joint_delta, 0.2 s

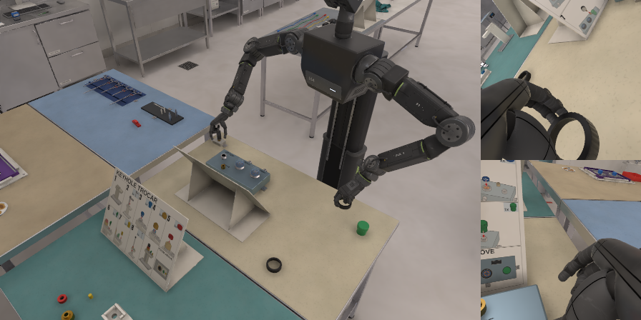R joints -2 70 -38 109 7 -30 107, 439 -331 161, 22 41 -88, 88 -47 0, 32, tips 13 8 104, 13 70 105, 5 37 62, -8 34 55, -18 33 50. L joints -20 80 -51 124 -30 -34 92, 243 297 111, 0 0 -100, -96 29 0, 52, tips 13 -4 105, 20 -69 105, 6 -69 105, -9 -35 48, -18 -35 44. Torso joints 923. Base. Camera 1136 841 1154, -44 -63 -64, -81 59 -2

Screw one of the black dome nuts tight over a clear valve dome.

R505499496490507509495500t500500500i500501500m500500500r500500500l500500499 L507496498504516494482486t501479498i499511499m500511498r500500500l501501501 B508486500
